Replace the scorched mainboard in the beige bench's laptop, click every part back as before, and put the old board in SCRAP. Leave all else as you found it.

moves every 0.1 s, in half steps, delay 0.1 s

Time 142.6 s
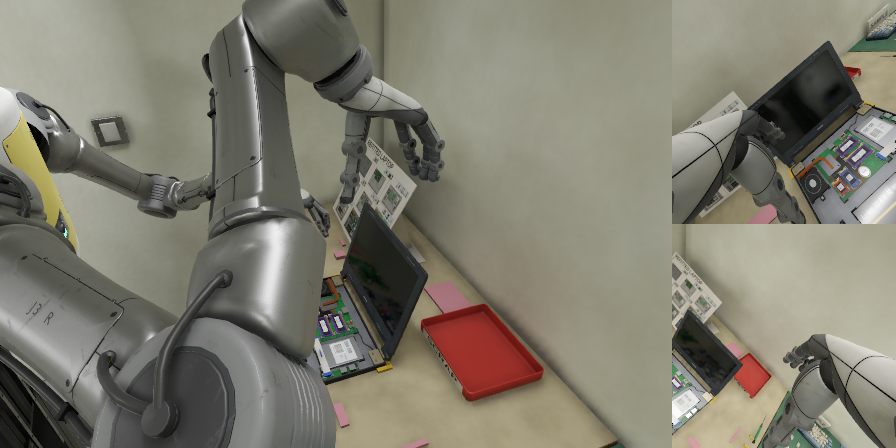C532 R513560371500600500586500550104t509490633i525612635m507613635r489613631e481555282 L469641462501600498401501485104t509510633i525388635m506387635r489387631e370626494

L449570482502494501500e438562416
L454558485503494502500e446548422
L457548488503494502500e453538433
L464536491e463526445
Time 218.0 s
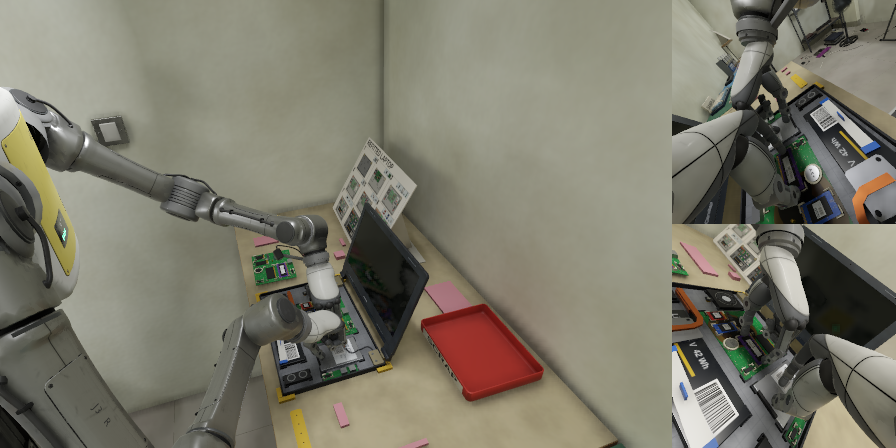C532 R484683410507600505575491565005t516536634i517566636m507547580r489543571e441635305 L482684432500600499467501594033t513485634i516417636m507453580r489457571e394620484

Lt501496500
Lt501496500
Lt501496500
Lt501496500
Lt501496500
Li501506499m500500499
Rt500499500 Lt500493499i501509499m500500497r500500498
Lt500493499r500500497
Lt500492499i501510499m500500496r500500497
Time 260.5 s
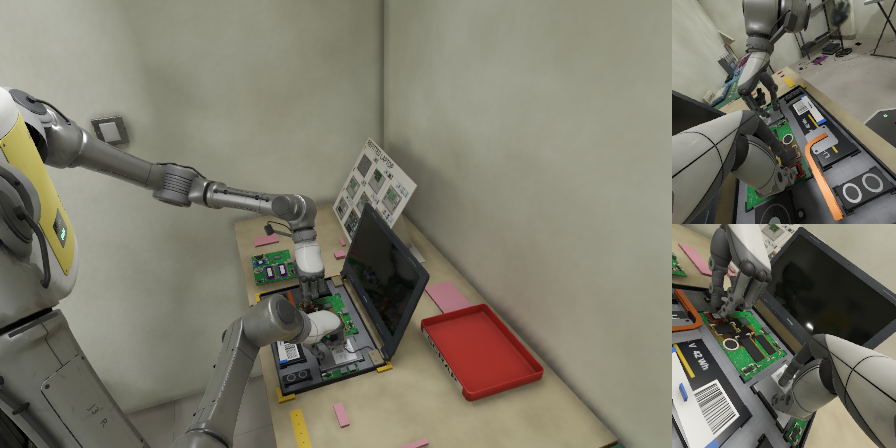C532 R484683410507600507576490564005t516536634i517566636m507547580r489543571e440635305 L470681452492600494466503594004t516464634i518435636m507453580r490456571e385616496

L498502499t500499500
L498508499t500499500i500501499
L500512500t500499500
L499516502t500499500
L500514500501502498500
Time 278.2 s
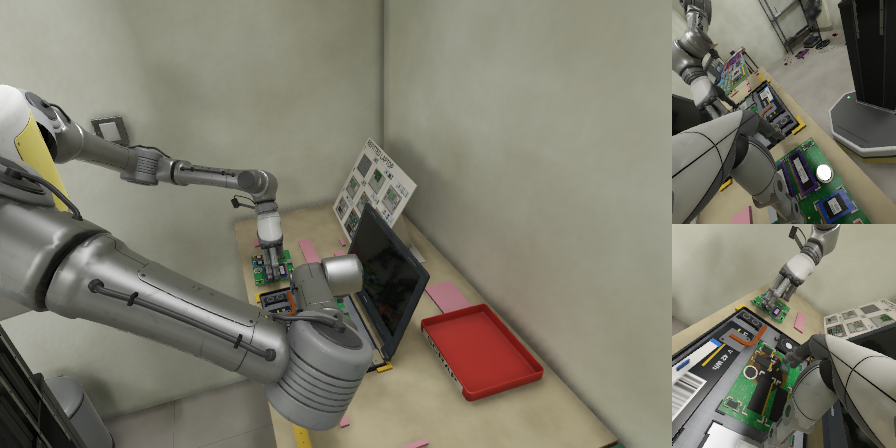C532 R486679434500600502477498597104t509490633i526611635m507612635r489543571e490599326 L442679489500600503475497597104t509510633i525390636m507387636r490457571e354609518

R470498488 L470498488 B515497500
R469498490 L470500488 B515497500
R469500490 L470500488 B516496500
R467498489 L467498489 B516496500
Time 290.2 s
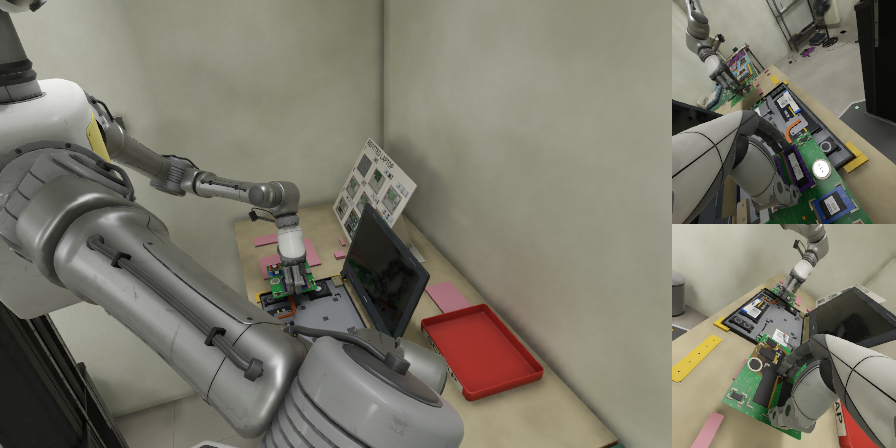C532 R512672367497600501481499598052t513518634i526585635m507589635r489547561e499562283 L461677464499600503472496596059t513485634i526411636m507409636r488454560e375618517

R605496498499504502500t502528493 L540496441t502471494
R604496519499504502500t502528493e528534544 L540496441501498498500t502471494
R602496532500504500500t502528493e531534552 L540496441t502471494
R601496540t502528493e533538562 L540494441t502471494
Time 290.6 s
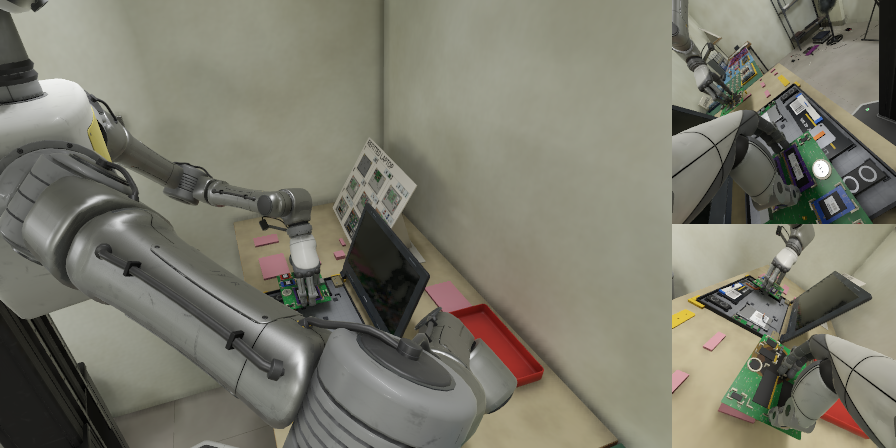C532 R535672367496600501484499599052t513518634i526585635m507589635r489547561e502564288 L471676452499600504471496596059t513485634i526411636m507409636r488454560e385622510

R595498546498504499500t502528493e533540568 L541494444500498500500t502471494
R591498555498506499500t502528493e536540580 L539496443t502471494
R584498565t502528493e532538588 L537496444501498498500t502471494
R577498577499504497500t502528493e532538598 L534498450t502471494
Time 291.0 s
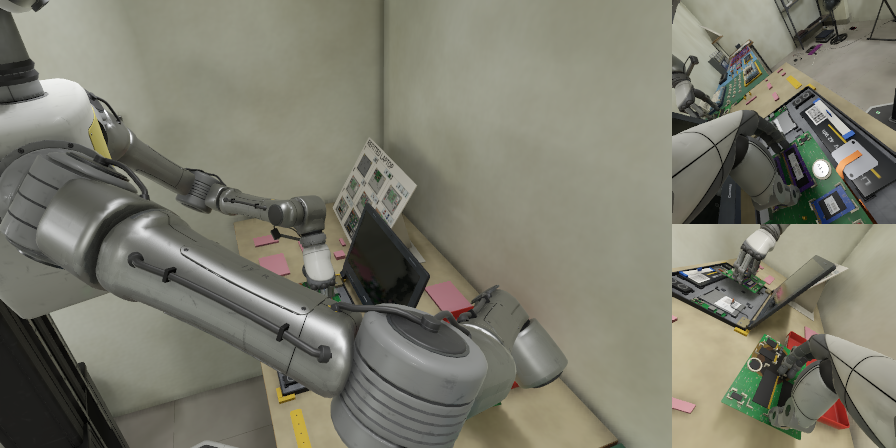C532 R555672377495600501488499599052t513518634i526585635m507589635r489547561e509572302 L480676440498600504470496595059t513485634i526411636m507409636r488454560e396624502

R563500584499506497500t502528493e527536600 L527506462t502471494
R551502585t502528493e522530605 L516516474t502471494
R539500573499504497500t502528493 L506522487t502471494
R527498556t502528493 L501522494t502471494
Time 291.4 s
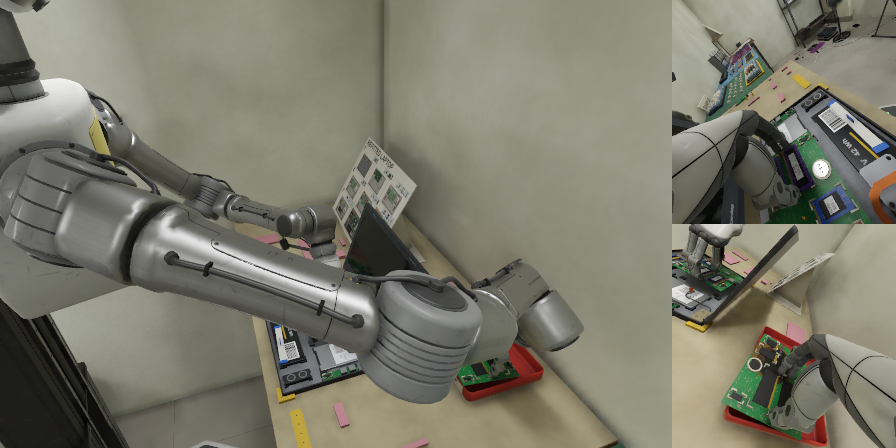C532 R569673394495600501490499600052t513518634i526585635m507589635r489547561e515579322 L485678432499600504470495595059t513485634i526411636m507409636r488454560e403626495

R513498534t502528493 L496514498t502471494
R502496514501502498500t502528493 Lt502471494
Rt502528493 L496500500t502471494
R496498498501500498500t502528493 L497498501t502471494
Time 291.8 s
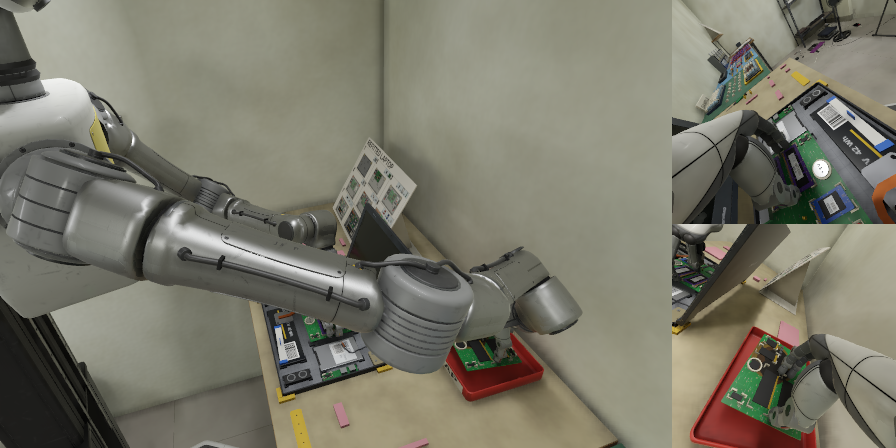C532 R572673400496600500492499600052t513518634i526585635m507589635r489547561e516581331 L486681432499600504470496595059t513485634i526411636m507409636r488454560e403627494

Rt502528493 Lt502471494
Rt502528493 Lt502471494
Rt502528493 Lt502471494
Rt502528493 Lt502471494
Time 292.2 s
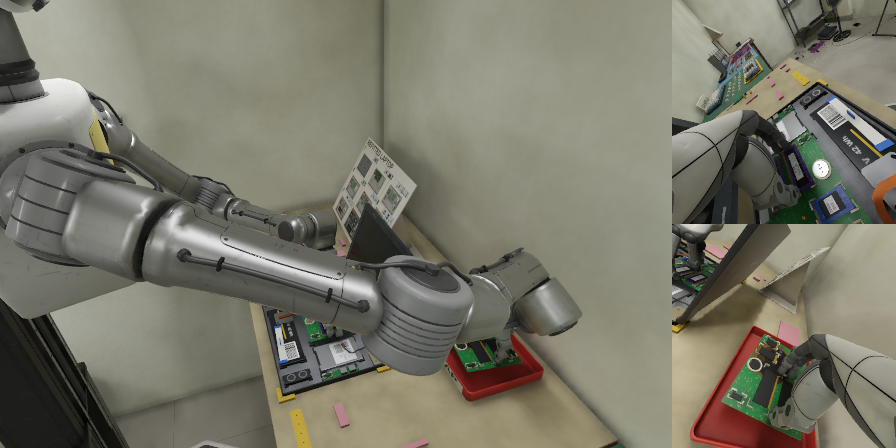C532 R572673400496600501491499600052t513518634i526585635m507589635r489547561e516582331 L486681432499600504470496595059t513485634i526411636m507409636r488454560e403627494

R495494502t502528493 L497498503t502471494
Rt502528493 Lt502471494
R495494502t502528493 Lt502471494
Rt502528493 Lt502471494
Rt502528493 Lt502471494
R496498500t502528493 Lt502471494
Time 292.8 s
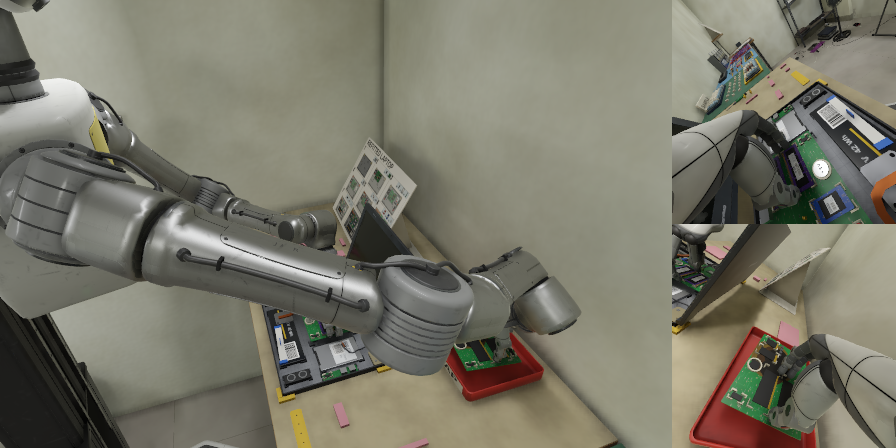C532 R572673400497600501491499600052t513518634i526585635m507589635r489547561e516581331 L486682432499600504470496595059t513485634i526411636m507409636r488454560e403627494

R497506501499500497500t502528493 L493502501504500495500t502471494
R499514502501500494500t502528493 L491506500506500492500t502471494
R499518502t502528493 L493506501505500494500t502471494
R500520500t502528493 L496504500t502471494
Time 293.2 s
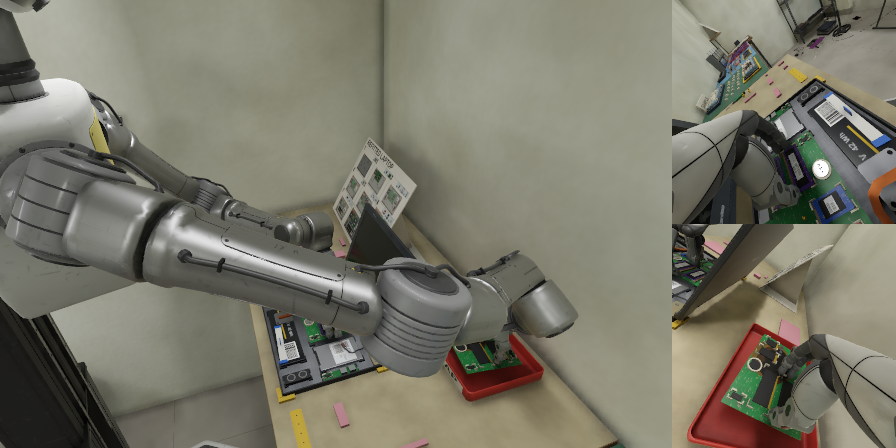C532 R573676401499600501491499600052t513518634i526585635m507589635r489547561e515583332 L485683432503600507470494595059t513485634i526411636m507409636r488454560e401628494

R498520499499500497500t502528493 L497502501501500498500t502471494
R497520501t502528493 L498502499t502471494
R497518501t502528493 Lt502471494
R496516500t502528493 L496500498498500499500t502471494
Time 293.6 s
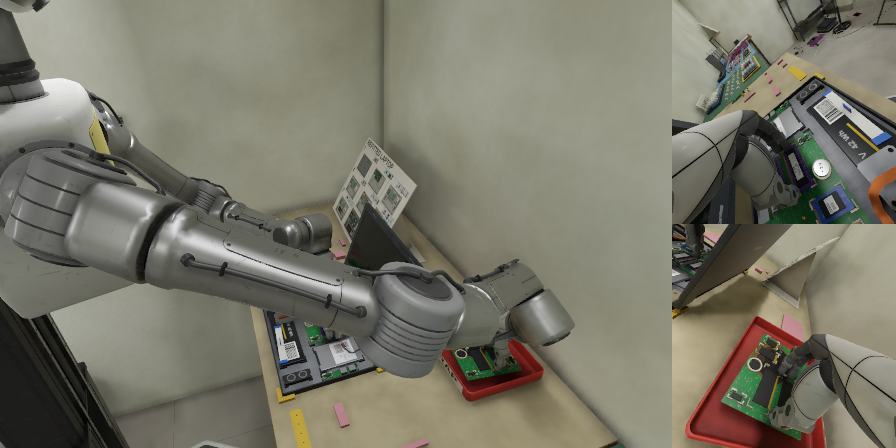C532 R573681401500600500491500600052t513518634i526585635m507589635r489547561e514587335 L485684432504600508469494595059t513485634i526411636m507409636r488454560e401628494

R495512502t502528493 L496498500496500498500t502471494
R496506500t502528493 L495498502496500498500t502471494
R496504500t502528493 Lt502471494
R496502500t502528493 L496498500t502471494
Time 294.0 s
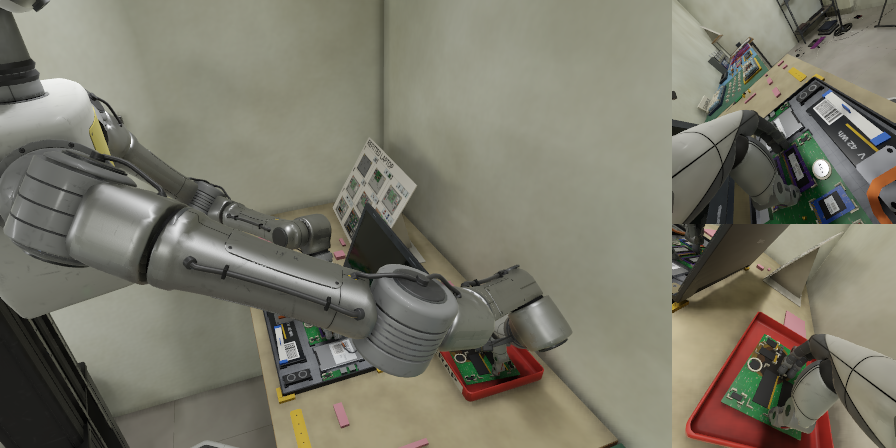C532 R573684401500600500491500600052t513518634i526585635m507589635r489547561e514589337 L485684432504600506470496595059t513485634i526411636m507409636r488454560e400628494

Rt502528493 L496500500499500502500t502471494
Rt502528493 L497502501497500505500t502471494
Rt502528493 L497502501497500505500t502471494
Rt502528493 L497502501499500506500t502471494
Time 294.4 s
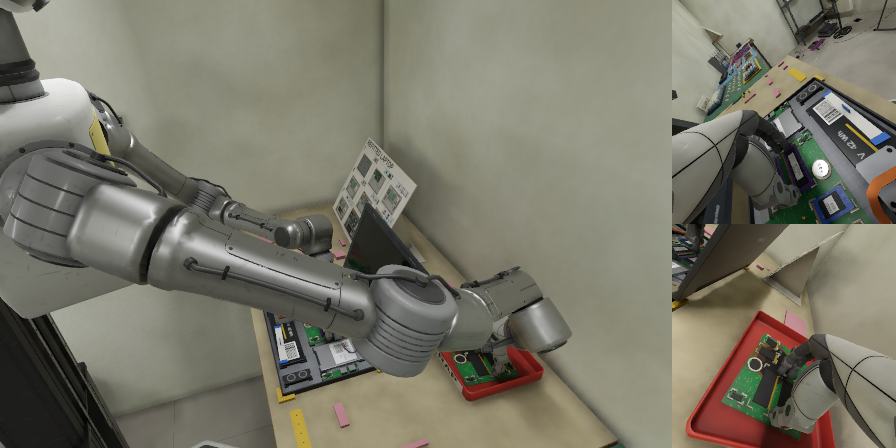C532 R573685401500600501491499600052t513518634i526585635m507589636r489547561e514590337 L485685432502600504470496595059t513485634i526411636m507409636r488454560e401628494

R496496500t502528493 L497502501t502471494
Rt502528493 Lt502471494
Rt502528493 Lt502471494
Rt502528493 Lt502471494
Rt502527493 L497502501500500500500t502471494
Rt501519496i499493499m500490497r500499502 Lt501479497i499509499m500512497r501501502
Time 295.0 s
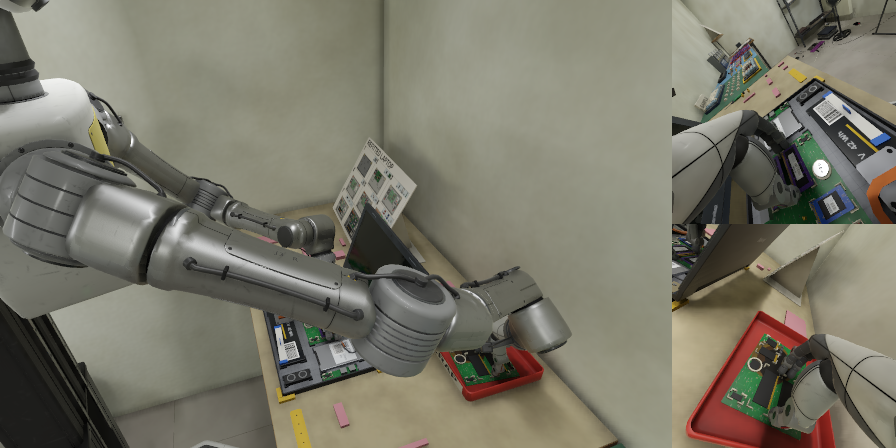C532 R573685401500600501491499600052t513518634i526585635m507589635r489547561e514590337 L485685432500600504470496595059t513485634i526412636m507409636r488454560e402628494

Rt499502500i500502500m500499499r500499505 Lt500494500i500502500m500504499r501501506
Rt498491500i500509500m500505500r501496508 Lt499504500i500497500m500499500r501504508
Rt498488500i500510500m500506500r500497508 Lt499505500i500496500r500503508
Rt498487500i500509500r500499505 Lt499506500i500495500m500498500r500501506
Rt499495500i500503500m500502500r500500503 Lt499507500i500495500
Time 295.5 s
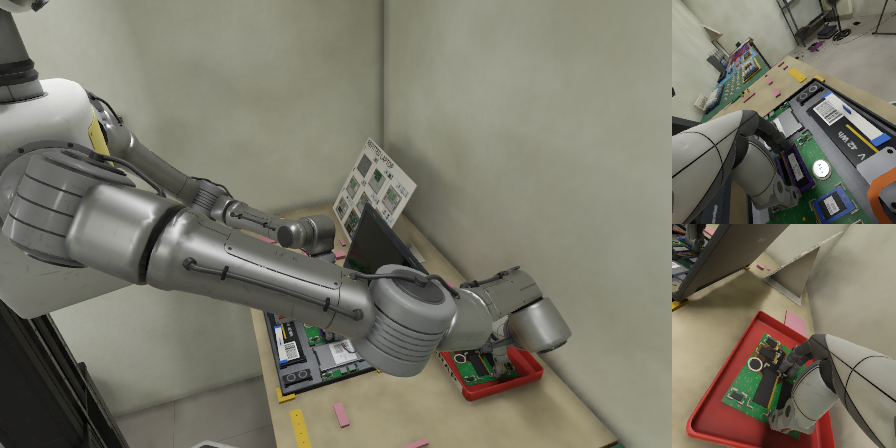C532 R573685401500600500491500600068t512509634i526593635m507594635r489543570e514590337 L485685432500600504470496595060t513486634i525410636m507409636r489458569e402628494

Ri500499500 Lt499507500r500499501
Rt500502500i500499500 L497502503t499507500i500500499
Lt499507500i500501500
Lt499508500
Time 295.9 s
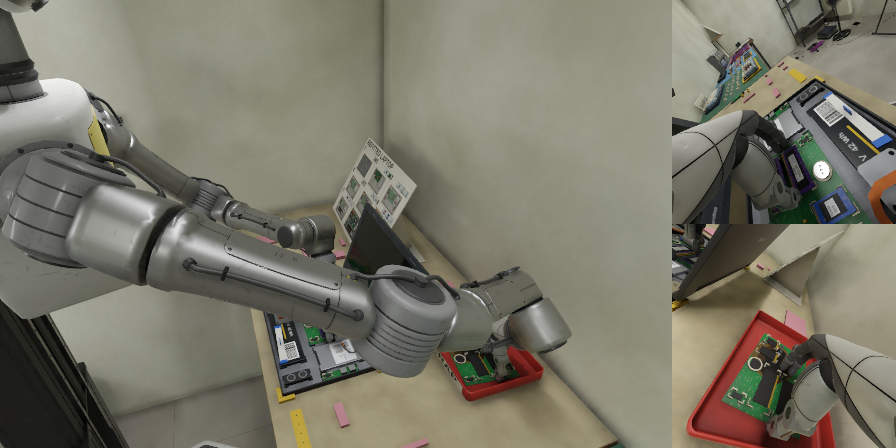C532 R573685400500600500491500600071t511507634i525594635m507595635r489543572e514590337 L485685432500600504470496595064t512488634i525407635m507408636r489457571e402628493

R497488501 L496496505t499508499
R496478500 L496490505t499508499
R496462500e509474489 L498482504498500499500t500502500
R496452500e511466485 L499474502496500500500t501497501
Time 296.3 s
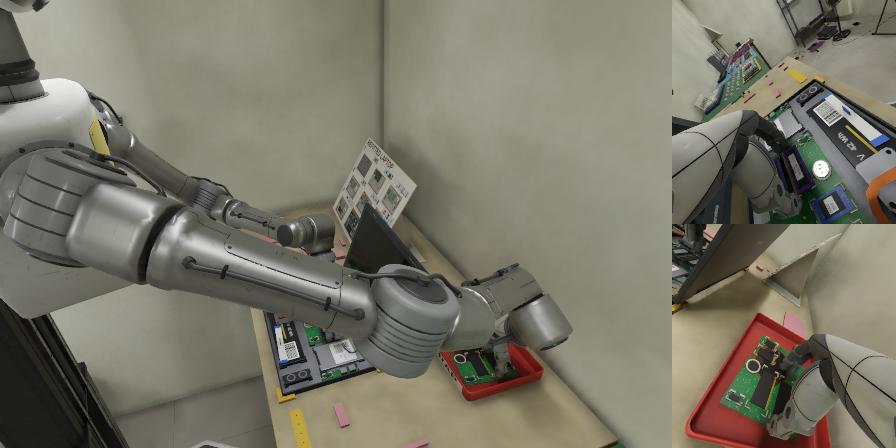C532 R573682401500600500491500600071t512508634i525594635m507595635r489543572e514588336 L485684432500600504470496595072t511495633i525408636m507408636r489457571e402628494

R496448500e511468485 L497472501494500499500t501495501
R496458500 L497476501494500499500
R497472501 L497484501
hold
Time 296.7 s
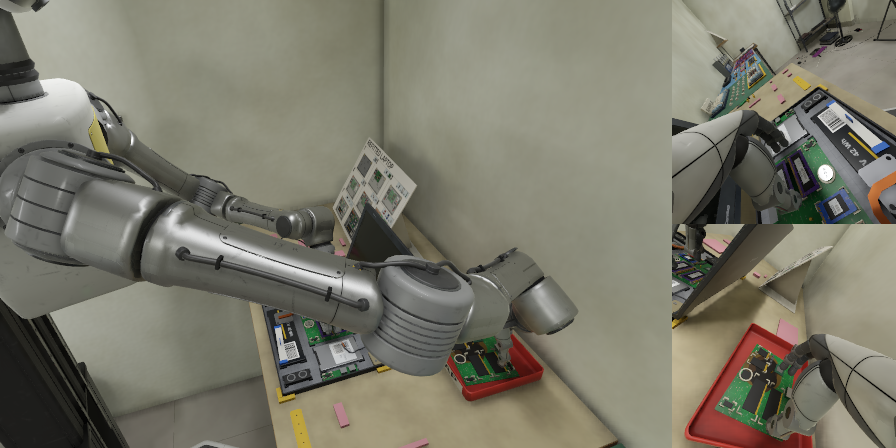C532 R573673401500600500491500600071t512508634i525594635m507595635r489543572e516580330 L485678432500600500470500595067t512491634i525408636m507408636r489457571e402626496

hold
hold
R496496500
hold
Li500499500m500501499
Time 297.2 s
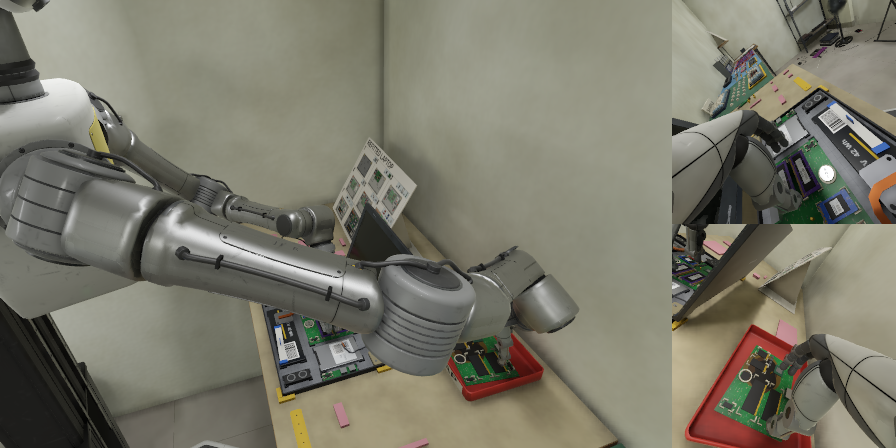C532 R573673401500600500491500600071t512508634i525594635m507595635r489543572e516580330 L485678432500600500470500595067t512491634i525408636m507408636r489457571e402626496

Lt499504500i498494501m499513496
Lt498511500i495487500m498532480
Lt497517499i493484499m499539461
Lt498515499i493487498m501529458
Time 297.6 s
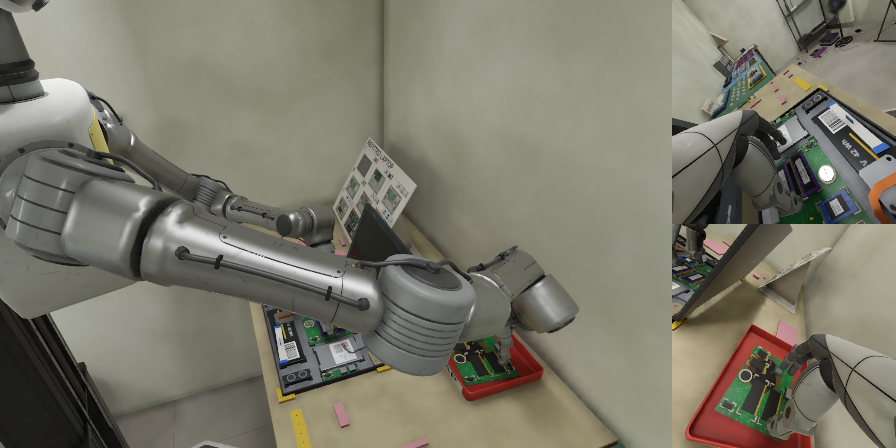C532 R573673401500600500491500600071t512508634i525594635m507595635r489543572e516580330 L485678432500600500470500595067t511498635i522397636m505433622r489457571e402626496

Lm501513471
Lm501504487
Lm501501493
Lm500500495
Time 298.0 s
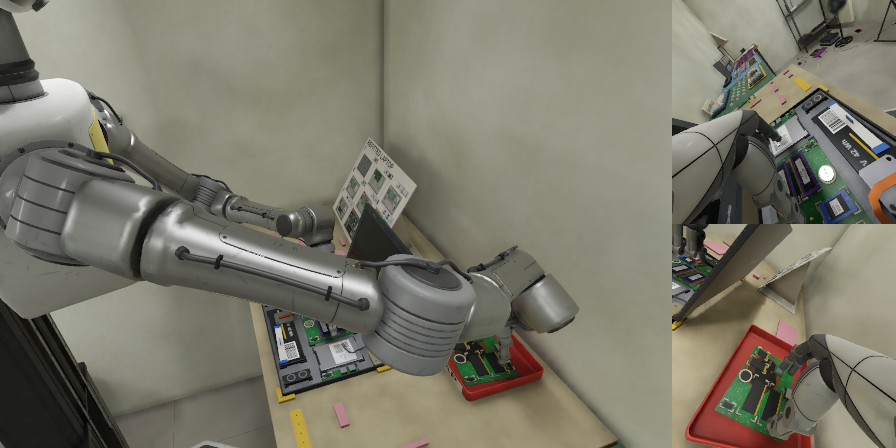C532 R573673401500600500491500600071t512508634i525594635m507595635r489543572e516580330 L485678432500600500470500595072t509510633i516389635m506453585r489457571e402626496

Rt500499500i500501500m500499500
Rt499496501i498505501m499486496
Rt498490501i494512501m498464479
Rt498486499i493515499m499458460
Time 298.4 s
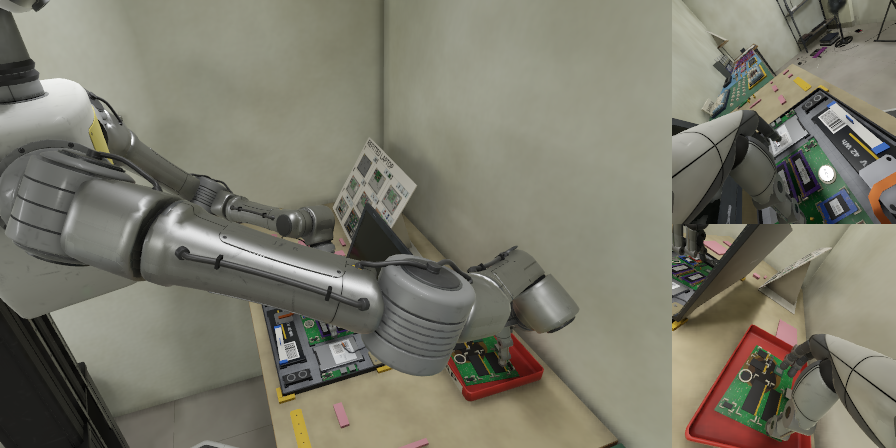C532 R573673401500600500491500600070t511502635i523601637m505576628r489543572e516580330 L485678432500600500470500595073t509510633i516389635m506453581r489457571e402626496

Rt498487498i493511498m501470456
hold
hold
Rm500500494
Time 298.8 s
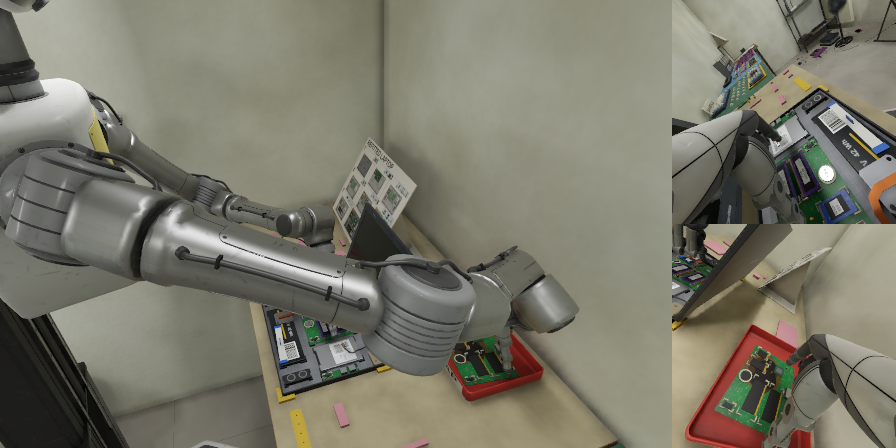C532 R573673401500600500491500600073t509490633i516612634m506547586r489543572e516580330 L485678432500600500470500595073t509510633i516389635m506453581r489457571e402626496

Rm500501495
hold
R496498500500502500500t501504501i500494501 Lt501496501i500502501
R487498494500508500500t501507501i500491501 L488494503t501493501i500506501
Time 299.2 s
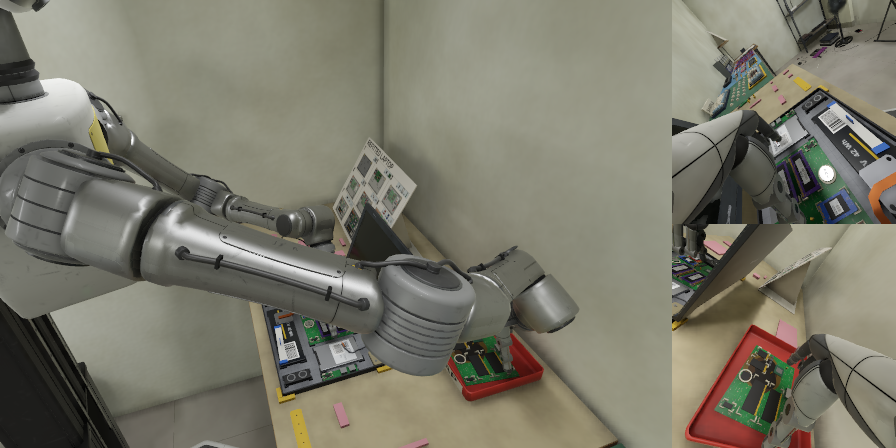C532 R573673401500600500492500600074t509490633i516612634m506547580r489543572e516580330 L485678432500600500470500595073t509510633i516389635m506453581r489457571e402626496

R477498487500518500500i500492501 L476488509t502490501i500509501
R468496479500526500500t501504500i500494500 L460490515t502490500i500510500
R461496475500532500500t501503500i500494500 L445496519t502490500i500509500e457508518
R456496475501536498500t501504500i500495500e503442460 L435500521t502491497i500510497
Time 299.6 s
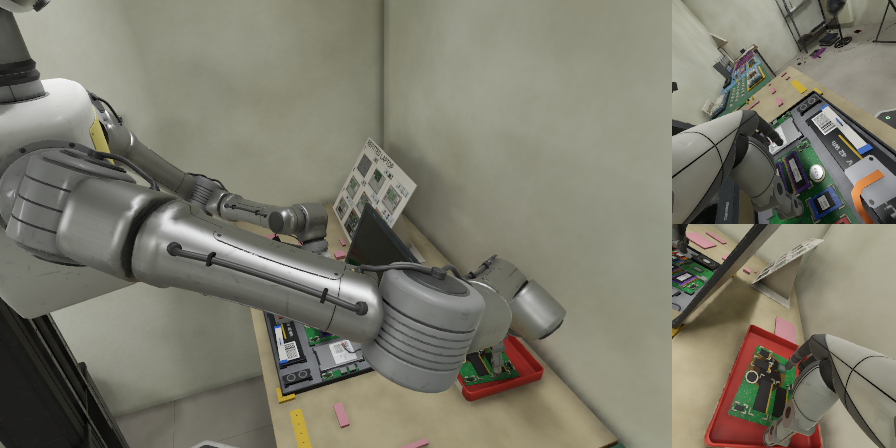C532 R569673397500600500506500600061t510497634i516601635m506547580r489543572e516577323 L479677434500600500470500595054t511497634i516400636m506453581r489457571e398626498

R458498476501536498500t501504500i500494500e511428485 L435500523t502490493i500510493
R464498479500530500500t501504500i500494500e498462475 L444500521499502502500t503490490i500510490
R465500484501524503500t501504500i500495500e479518451 L457500517t501495494i499504495
R467504485501522503500t501504500i500495500 L464498512t501497495i500504495
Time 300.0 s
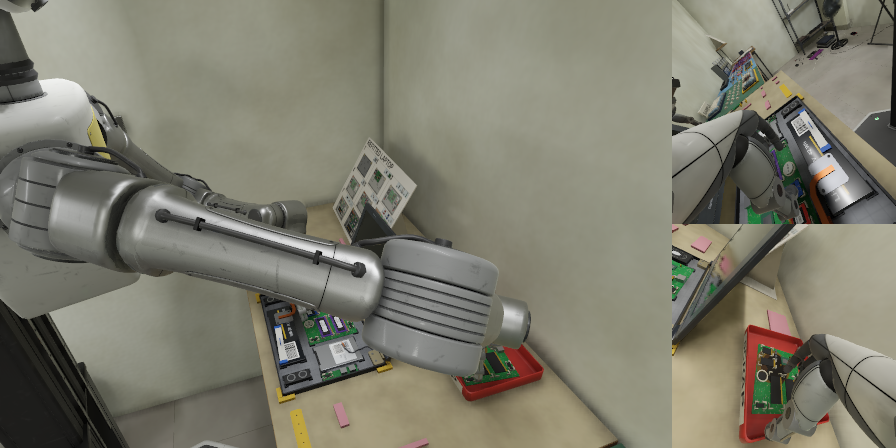C532 R561673393500600500529500596052t511503634i516593635m506547580r489543572e516565315 L467677439500600500471500596034t514484626i517414627m506453581r489457571e386628503

R473500483502522501500t501504500i500495500 L465500510t500497499i500502500
R466500478501526498500t501504500i500495500 L465510510t500489501i502512498m500500498r500500498
R459500474501534498500t501504500i500495500 L466522511t500501500i500501498m501500500r499500500
R455500473500540500500t501504500i500495500 L476526509t500499500i500501499r500500501
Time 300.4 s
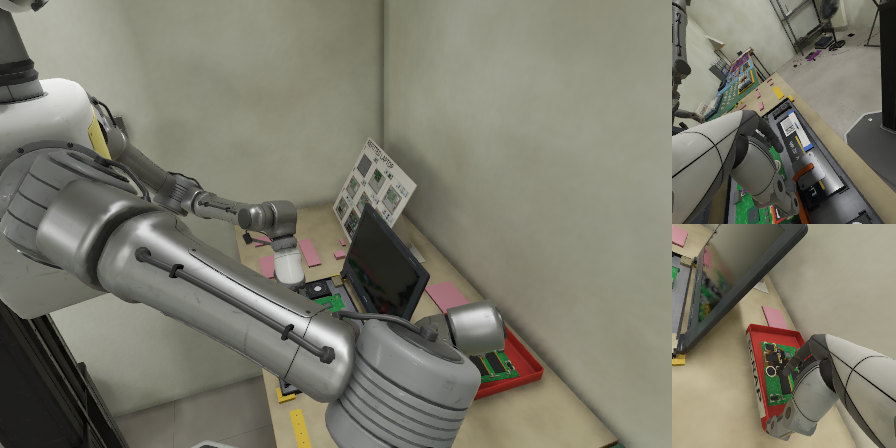C532 R555673389500600500545500589044t512507634i516587635m506547580r489543572e508576302 L460679441500600500471500596024t515478625i517422625m506453579r489457570e379627506

R458500472500540500500t501504500i500495500 L489524506t500504497i499495499m500500501r500500501
R458502472500540500500i500495500 L497516501t500501498
R458502472500540500500t501503500i500495500
R457502474498540499500t501503500i500495500
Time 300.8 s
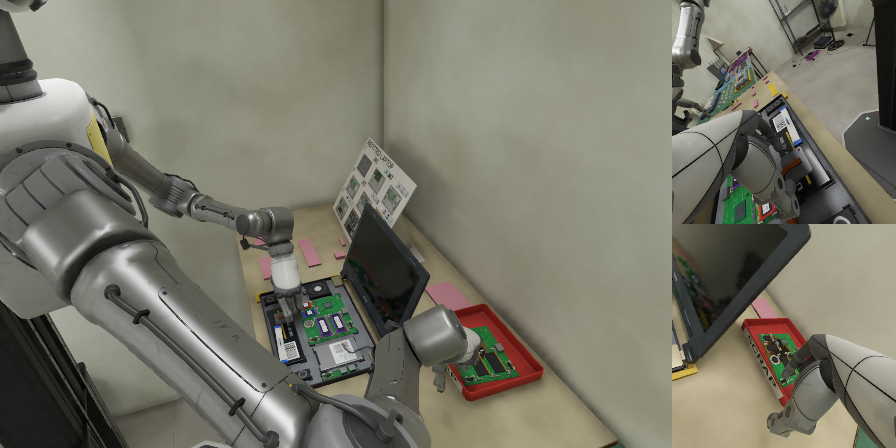C532 R546673383499600501569500573036t512512634i516581635m506547580r489543572e497588290 L458683442499600500471500596029t515481622i516418624m507453580r489457571e376628505

R455500479498538499500t501503500i500495500
R455500484500538500500t501503500i500495500
R456502486500538500500t501504500i500495500e471538496
R456504491498538499500t501504500i500495500e474540504 L497498501
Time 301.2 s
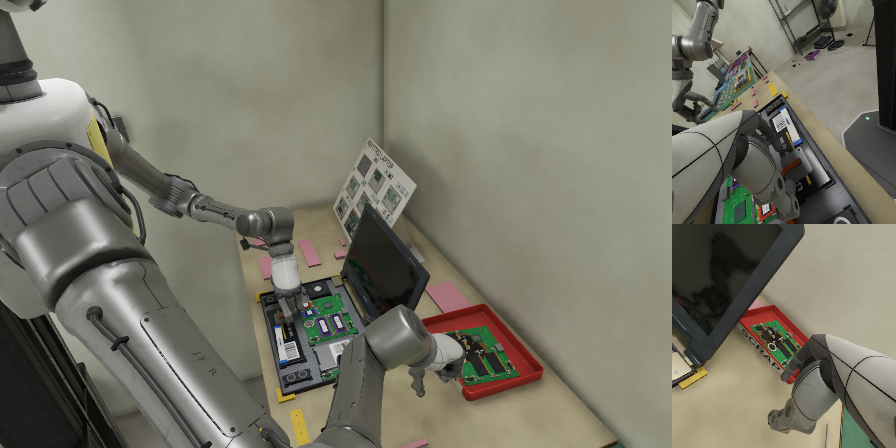C532 R537673379500600501586500551030t513515634i517575635m506547580r489543572e488596285 L458683442499600500471500596030t514481622i516418623m507453580r489457571e376628505

R453502496498538499500t501505500i500495500e476542509
R430504508498526499500t501505500i500495500
R408506519497512501500t501505500i500495500
R399506537t501504500i500495500
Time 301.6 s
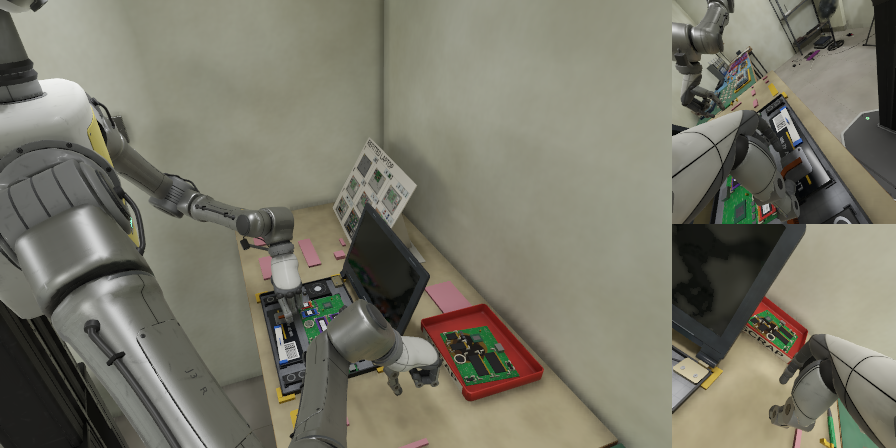C532 R525674379501600501595499530021t514521634i517570636m506547580r489543572e482604286 L458683442499600500471500596030t514481622i516418623m507453580r489457571e376628505

R399506552t501504500i500495500e478558538
R403506563t501504500i500494500e481562551
R408508566t500504501i500494500e478564558
R413508564t501504501i501494500e476562562
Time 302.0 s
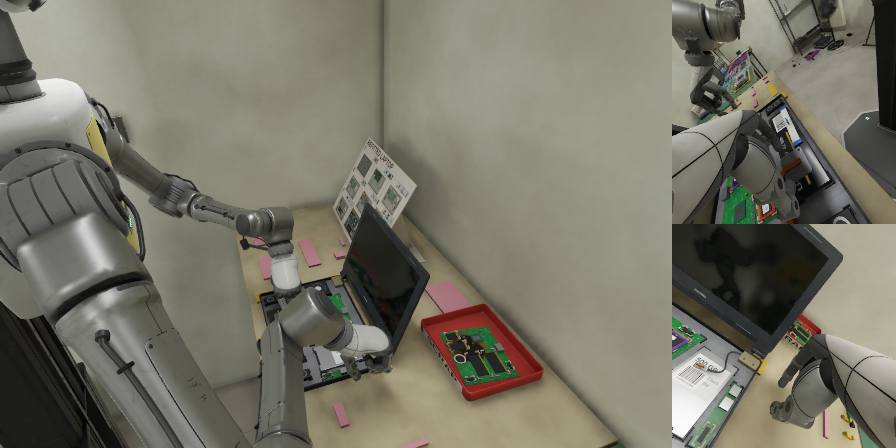C532 R505675390500600500596500530013t515526634i517563636m506547580r489543572e476616292 L458683442499600500471500596030t514481622i516418623m507453580r489457571e376628505

R419506555t501505500i501494500e476554557
R435504545t501507500i501495500e480542548
R453502531t501507500i500496499e486528535
R475500517t501506500
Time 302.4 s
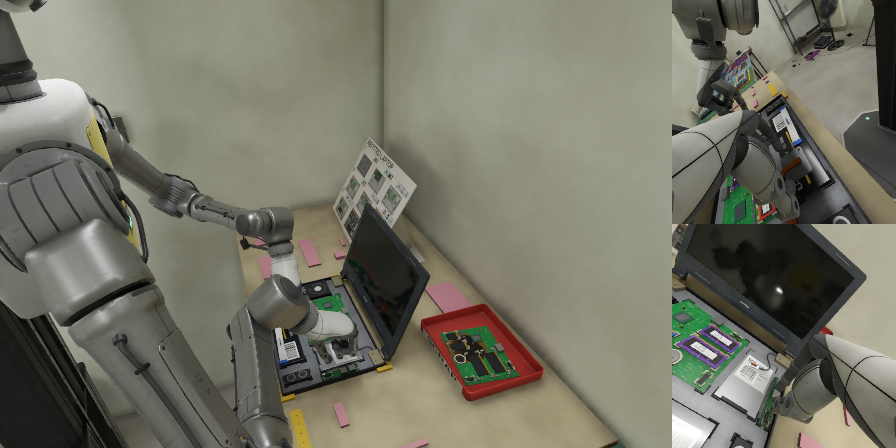C532 R490677401500600500596500530003t516533634i518556636m506547580r489543572e471628304 L458683442499600500471500596030t514481622i516418623m507453580r489457571e376628505

R491500505t501506500
Rt501506500
Rt501505500
Rt501506500
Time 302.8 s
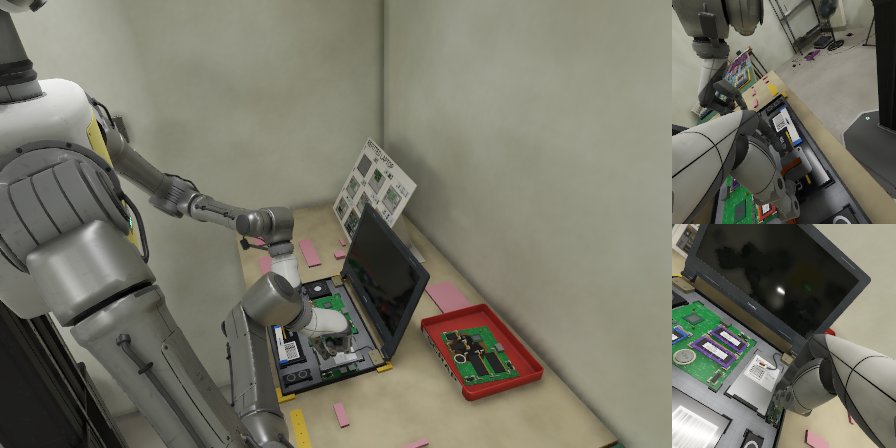C532 R488677402500600500595500530000t517540635i518555635m506547580r489543572e470630307 L458683442499600500471500596030t514481622i516418623m507453580r489457571e376628505

hold
Rt501512496i502489496m500500499r500500499
R501500498t501508497i502492497m500500496r500500497 L499500497
Rt501504498i501495498r500500497
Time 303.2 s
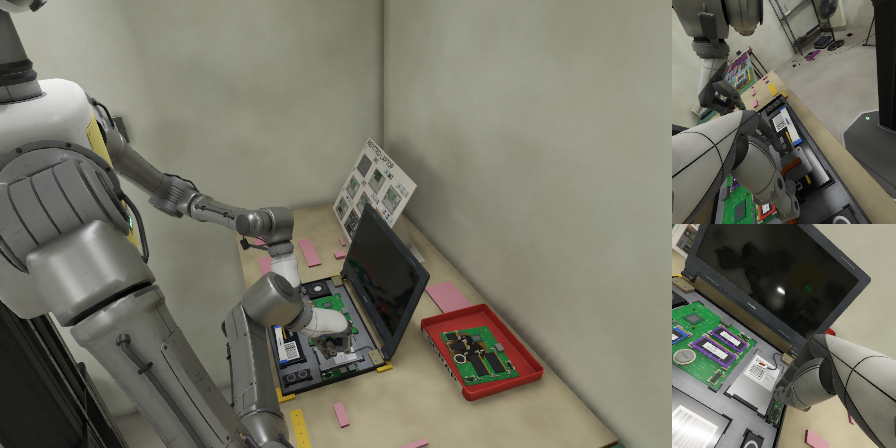C532 R488677402500600500595500530000t517544635i518555635m506547579r489543571e470630306 L458683442499600500471500596030t514481622i516418623m507453580r489457571e376628505

Rm500500497r500500497
Ri500496499m500500497r500500497
Rt501504499r500501497
L497500501
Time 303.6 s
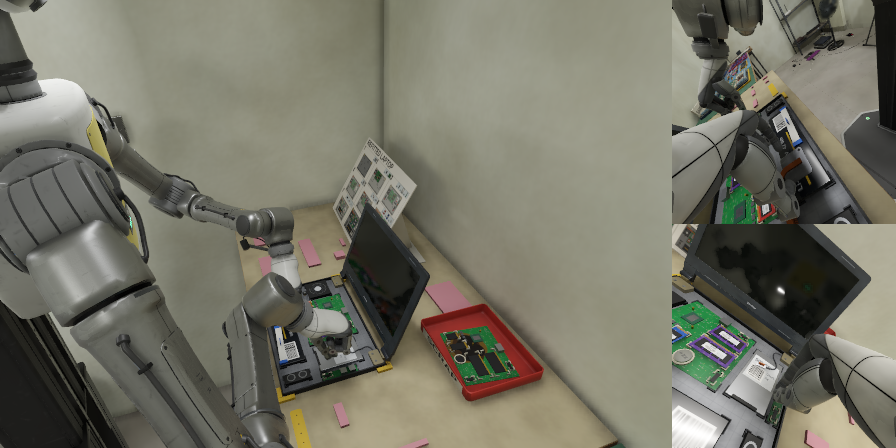C532 R488677402500600500595500530000t517543634i518556636m506548575r489543567e470630306 L458683442499600500471500596030t514481622i516418623m507453580r489457571e376628505

Rr500501499 L497506501
L498512499501502498500
L498514499
L498510499
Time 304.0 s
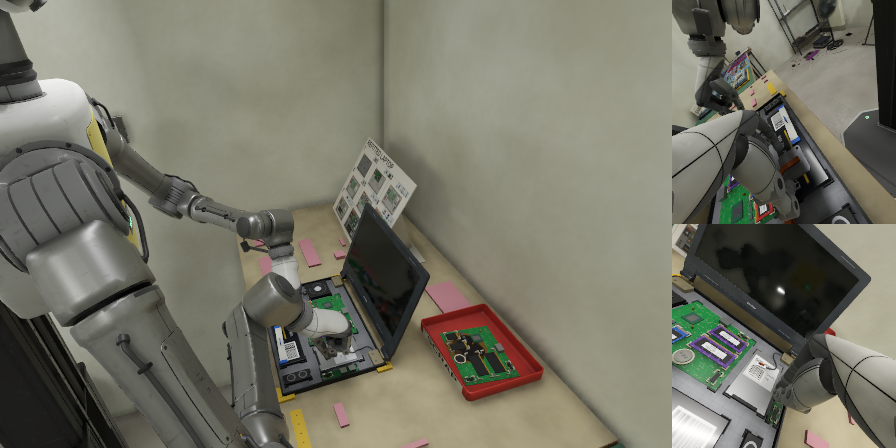C532 R488677402500600500595500530000t517542635i518555636m506547574r489544565e470630306 L458685442500600500472500596030t514481622i516418623m507453580r489457571e376628505

Rt501504498
Ri501497499
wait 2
Lt500497500i500503500
Lt501495500i501505500
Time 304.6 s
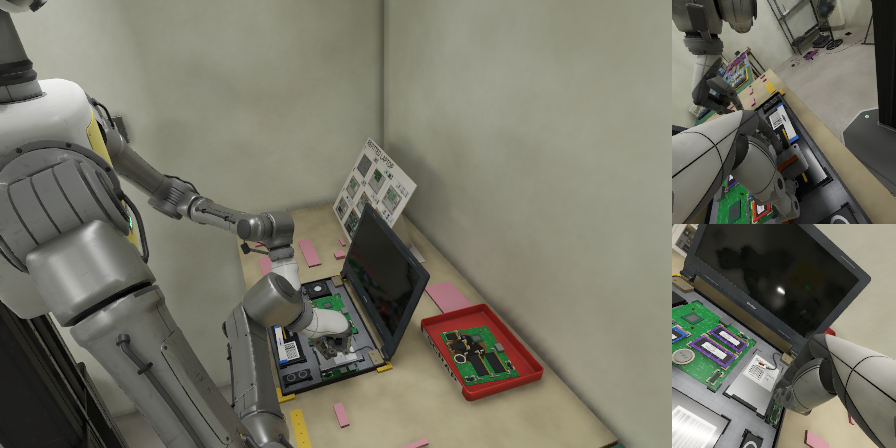C532 R488677402500600500595500530000t517542634i519555635m506547574r489544565e470630306 L458686442500600500472500596029t515481622i516418623m507453580r489457571e376629504

hold
Lt501497500i501505500
Lt500496500i500505500
Li500505500
